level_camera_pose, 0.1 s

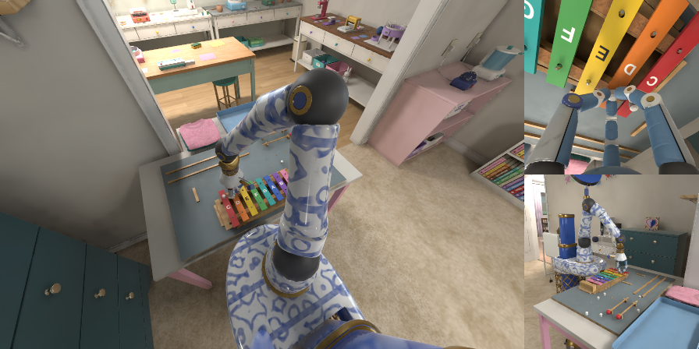R -120 646 393, -5 100 1, -89 -4 -45, 8, tips 0 -10 146, 12 7 146, -11 6 146. Base. Camera 720, 0 80 60, 100 0 0
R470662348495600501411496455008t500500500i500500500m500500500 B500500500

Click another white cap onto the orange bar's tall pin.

R470661348495600501411496455011t500498500i501501500m498501500
